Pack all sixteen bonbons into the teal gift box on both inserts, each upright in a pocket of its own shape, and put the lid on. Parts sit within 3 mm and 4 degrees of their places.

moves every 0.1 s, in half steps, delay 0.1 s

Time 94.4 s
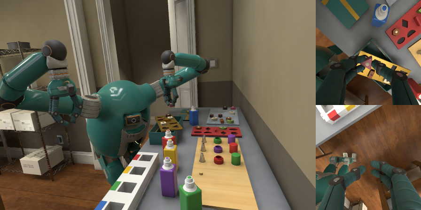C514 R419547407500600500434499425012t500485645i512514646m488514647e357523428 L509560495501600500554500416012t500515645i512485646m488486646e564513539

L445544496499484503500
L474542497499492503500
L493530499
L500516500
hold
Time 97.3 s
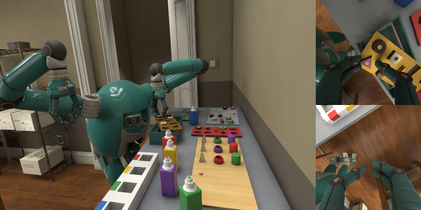C514 R419547407500600500434500425012t500485645i512514646m488514647e357523428 L498573494500600500564500423032t500525645i512476646m488476647e563516532

hold
L500498500
L500492500
L500480500
L508460503
L524438504
L555438507502504499500
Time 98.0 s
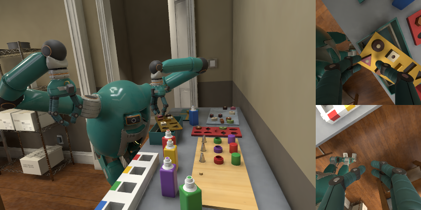C514 R419547407500600500434500425012t500485645i512514646m488514647e356523428 L500567494500600500564500423032t500525645i512476646m488476647e563513535

L590458511502508499500
L614480515500508500500
L624492517499508498500e533530593
L622498522499510498500e522526594
L619500533499510498500
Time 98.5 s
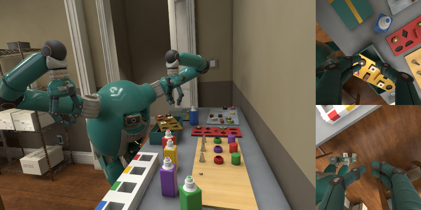C514 R420547407500600500434500425012t500485645i512514646m488514647e357523428 L526558498500600500559500419032t500525645i512476646m488476647e570519558

L615500544499510498500
L611500557501510497500
L603502568501512497500
L597500575499512498500
L595500580500510500500
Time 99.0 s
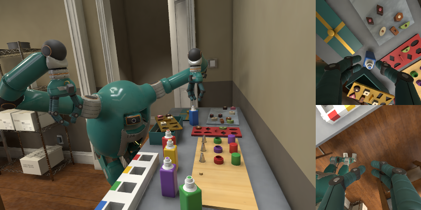C514 R419547407500600500434500425012t500485645i512514646m488514647e357524428 L556559513500600500551500414032t500525645i512476646m488476647e569526585

L595500580502510499500
L595500580501512497500
L593500581501512497500
L593500581501510497500
L593500581500510500500
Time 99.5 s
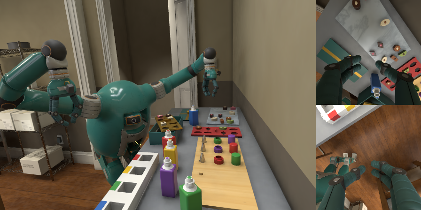C514 R419547407500600500434500425012t500485645i512514646m488514647e357524428 L581559536500600500542500409032t500525645i512476646m488476647e560527604

L593504581500512500500
L593510581501512497500
L585530572501510497500
L566560557502508499500
L544580534
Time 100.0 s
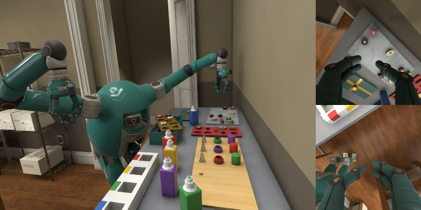C514 R419547407500600500434500425012t500485645i512514646m488514647e357524428 L604563557499600500534500406032t500525645i512476646m488476647e556526610

L520582514e492508515
L504564503499502498500
L499540498
L498524501
hold
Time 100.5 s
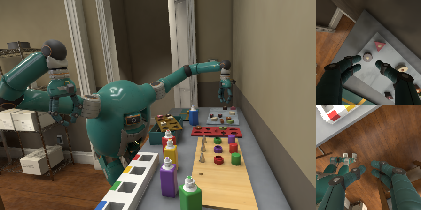C514 R419547407500600500434500425012t500485645i512514646m488514647e357523428 L608580561500600500532500405032t500525645i512476646m488476647e555527612

L500502500
hold
hold
L500504500t500501500i500499500m500499500
L500510500
L500520500
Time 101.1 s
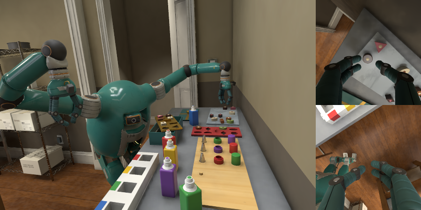C514 R419547407500600500434500425012t500485645i512514646m488514647e357523428 L608582561500600500532500405034t500526645i512475646m488475647e554527612

L498526501
L497524499
L499520498
L500516500
L500510500
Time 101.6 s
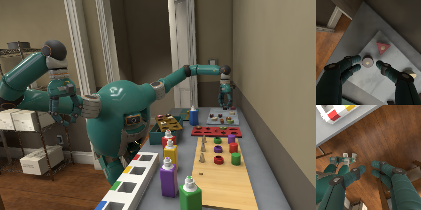C514 R419547407500600500434500425012t500485645i512514646m488514647e357523428 L608588561500600500532500405034t500526645i512475646m488475647e554527613

L500504500
hold
hold
L500500500502498499500t500496500i500504500m500504500
Lt500495500i500505500m500505500
L500500500t500495500m500505500
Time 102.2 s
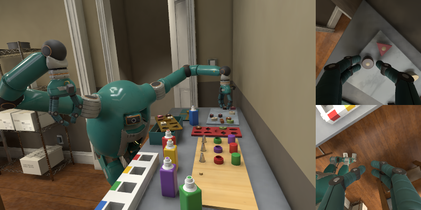C514 R419547407500600500434500425012t500485645i512514646m488514647e357523428 L608588561500600501533501405031t500525645i512476646m488476647e554527612

Lt500495500i500505500m500505500
Lt500499500i500501500m500501500
Lt500496499i500503499m500503499
L500488500t500495498i500503499m500504499
L500470500t500494498i500504499m500505499
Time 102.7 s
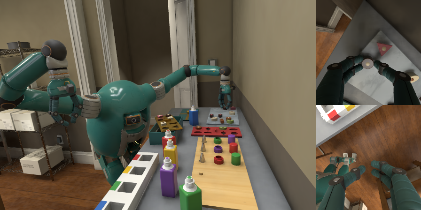C514 R419547407500600500434500425012t500485645i512514646m488514647e357523428 L608588561500600501533501405023t500521645i512480646m488480647e554527612

L500440500
L496414497i500504499
L483396484500496500500
L465396466500492500500
L442422442500486500500
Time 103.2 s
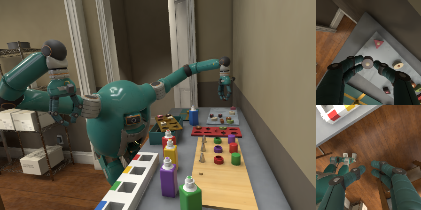C514 R419547407500600500434499425012t500485645i512514646m488514647e357523428 L605567558501600500535500406022t500520645i512481646m488481647e556526610

L422456423500482500500
L412484412499480503500
L410496408499478503500
L409500407499478503500
L407502407499478503500e533500439
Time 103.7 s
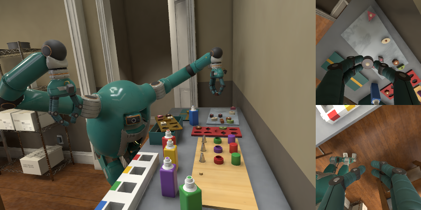C514 R419547407500600500434499425012t500485645i512514646m488514647e357523428 L584559536501600500551500414022t500520645i512481646m488481647e563527600

L407502407500478500500e532494429
L407500407500478500500e531492418
L407500407499478503500e527492406
L410500408499478503500e522492400
L410500408499478503500e514488393
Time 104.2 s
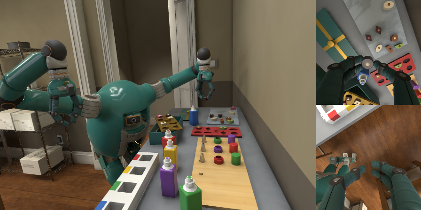C514 R419547407500600500434499425012t500485645i512514646m488514647e357524428 L560559510501600501567500425022t500520645i512481646m488481647e571525577

L410500408499478503500
L408500409498478501500
L408500409498478501500
L408500409498478501500
L410500408500478500500
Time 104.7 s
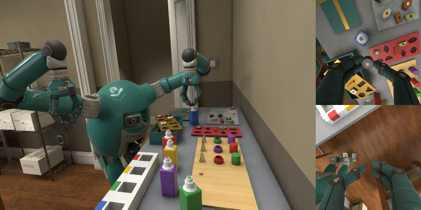C514 R419547407500600500434499425012t500485645i512514646m488514647e357523428 L536559485500600500580500440022t500520645i512481646m488481647e569521544

L410500408500478500500e450478391
L410500408499478503500e441476398
L411504410498478501500
L416512416498480501500
L438530437498486501500
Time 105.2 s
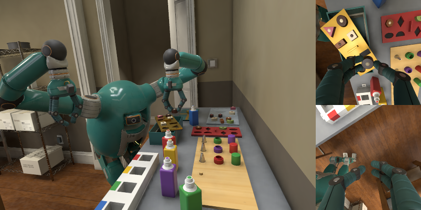C514 R419547407500600499434499425012t500485645i512514646m488514647e357523428 L512559460500600501591500458022t500520645i512481646m488481647e553516516

L460544460498492501500
L483542484498496501500
L496530496
L500514500
hold
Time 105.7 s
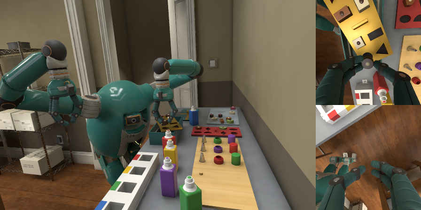C514 R419547407500600500434499425012t500485645i512514646m488514647e357523428 L504569452500600500593500463022t500520645i512481646m488481647e550520510

hold
L501510502
L502518504
L502518504
L500512500
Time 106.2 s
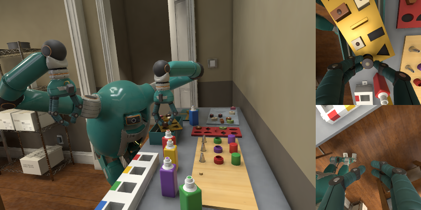C514 R419547407500600500434500425012t500485645i512514646m488514647e357523428 L505571453500600500593500463022t500520645i512481646m488481647e551521510

L500510500
L500508500
L500504500
L500502500
hold
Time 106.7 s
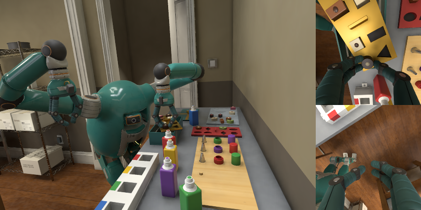C514 R419547407500600500434500425012t500485645i512514646m488514647e357523428 L504573453500600500593500463022t500520645i512481646m488481647e551522510

hold
hold
Lt500498499i500502499m500502499
Lt500499500i500501500m500501500
Lt500502500i500498500m500498500
Lt500503500i500497500m500497500
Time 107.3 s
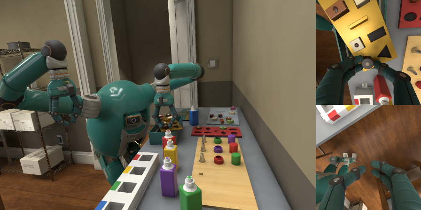C514 R419547407500600500434500425012t500485645i512514646m488514647e357523428 L505573453500600500593500463023t500520645i512481646m488481647e551522510

Lt500504500i500496500m500496500
Lm500496500
hold
Lt500501500
Li500499500
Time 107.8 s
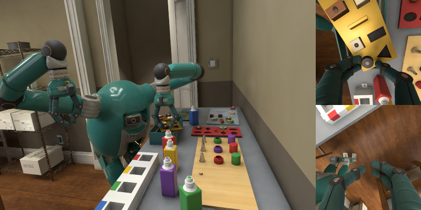C514 R419547407500600500434500425012t500485645i512514646m488514647e357523428 L505573453500600500593500463032t500525645i512476647m488476647e551522510

L500498500
L500492500
L500480500
L515468508500502500500
L543462523500504500500
L571468541500508500500
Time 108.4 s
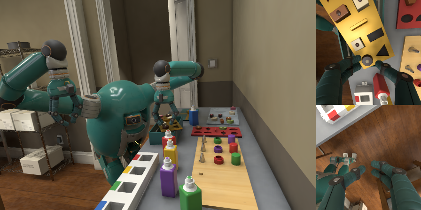C514 R419547407500600500434500425012t500485645i512514646m488514647e357523428 L507568454500600500593500462032t500525645i512476647m488475647e553520514

L595482551500512500500
L607494559502514499500
L611498561502514499500
L610500560500512500500
L610500560500512500500
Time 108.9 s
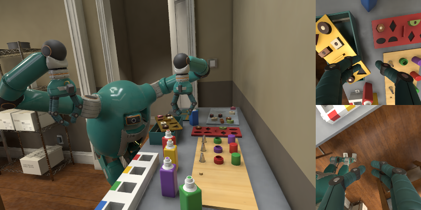C514 R419547407500600500434500425012t500485645i512514646m488514647e357523428 L533564469500600500588500452032t500525645i512476647m488475647e567523537

L610500560502512499500e528508589
L610500560501512497500
L610500560499514498500
L611500559500514500500
L610502560502514499500
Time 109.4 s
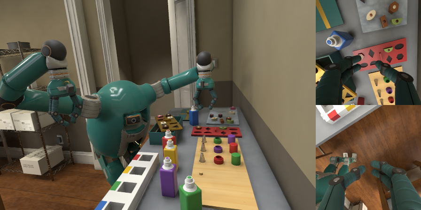C514 R419547407500600500434500425012t500485645i512514646m488514647e357523428 L563564486500600500581500442032t500525645i512476647m488475647e573526559

L609502558501512497500
L604512558499512498500
L600530553500512500500
L575548539500510500500
L539564521e501512524
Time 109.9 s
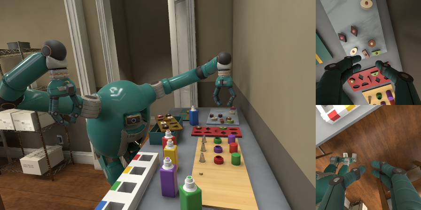C514 R419547407500600500434500425012t500485645i512514646m488514647e357523428 L590569502499600500575501433032t500525645i512476647m488475647e573531572

L512560507501502497500
L501542502
L500524500
hold
hold
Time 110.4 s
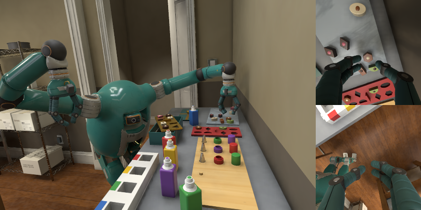C514 R419547407500600500434500425012t500485645i512514646m488514647e356523428 L594581504500600500573500432032t500525645i512476647m488475647e573533575

hold
hold
L500506500t500501500
L500512500500502500500
L501518502
L501524502500504500500
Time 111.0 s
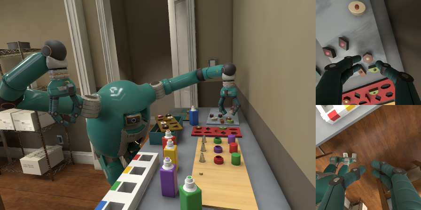C514 R419547407500600500434500425012t500485645i512514646m488514647e356523428 L593582504500600500573500431033t500526645i512476647m488475647e574533575

L500526500
L500522500500504500500
L500514500
L501508502
L501504502
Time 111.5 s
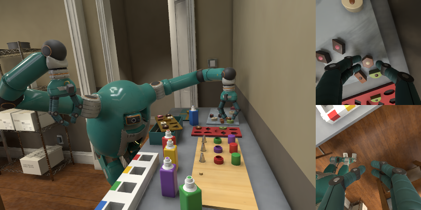C514 R419547407500600500434500425012t500485645i512514646m488514647e356523428 L593588504500600500571500429033t500526645i512476647m488475647e574535576

L500502500
hold
hold
L500500500500502500500t500495500i500505500m500506500
hold
Lt500495500i500505500
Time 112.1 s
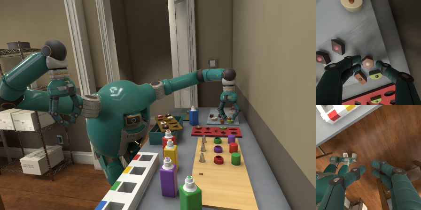C514 R419547407500600500434500425012t500485645i512514646m488514647e356523428 L593588504500600500570500429029t500524645i512478647m488478647e574535576

L500502500t500495500i500505500m500504500
L500502500498502501500t500497499i500502499m500503499
L500500500t500495498i500503499m500505498
L500488500
L498476496t500495498i500503499m500506498
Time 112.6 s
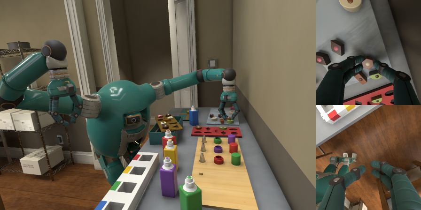C514 R419547407500600500434500425012t500485645i512514646m488514647e356523428 L593588504500600500570500428021t500520645i512482646m488481647e574535576

L495460480500490500500t500495499
L491452460500480500500
L484464427502466499500
L477486404502452499500
L476498392500446500500
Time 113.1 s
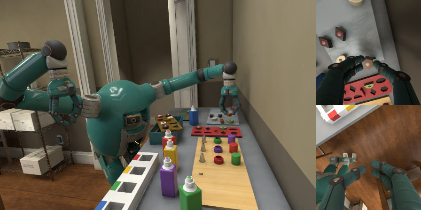C514 R419547407500600499434499425012t500485645i512514646m488514647e356523428 L591579492500600500582500443021t500520645i512482646m488481646e575533561

L476500392500446500500e486494395
L476500393500448500500
L476502398500450500500
L481514420500460500500
L486522440497470499500
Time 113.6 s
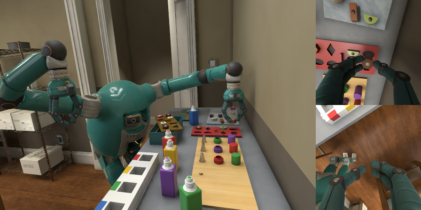C514 R419547407500600500434499425012t500485645i512514646m488514647e357523428 L585579464500600501599500488021t500520645i512482646m488481646e570533534

L494524470497484499500
L497522490
L500512500500500500500
hold
hold
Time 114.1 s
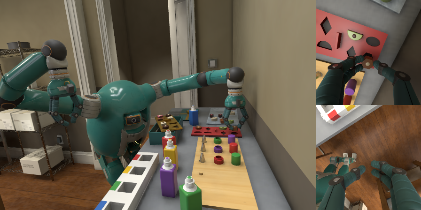C514 R419547407500600500434500425012t500485645i512514646m488514647e357523428 L584584458500600500600500498021t500520645i512482646m488481646e569535531

L501510502500508500500
L499520503500514500500
L499520503
L500514500
L500508500
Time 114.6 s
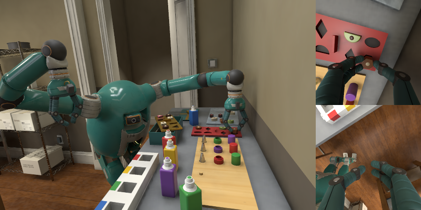C514 R419547407500600500434500425012t500485645i512514646m488514647e357523428 L584587459500600500600500492021t500520645i512482646m488481646e569537531

L500506500
L500504500
L500504500
hold
hold
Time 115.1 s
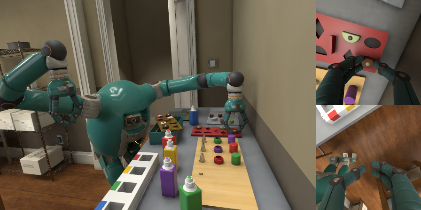C514 R419547407500600500434500425012t500485645i512514646m488514647e357523428 L584589459500600500600500492021t500520645i512482646m488481646e569538531

hold
Lt500497499i500501500m500503499
Lt500501500i500501500m500501500
Lt500502500i500498500m500498500
Lt500503500i500497500m500497500
Lt500503500i500495500m500496500
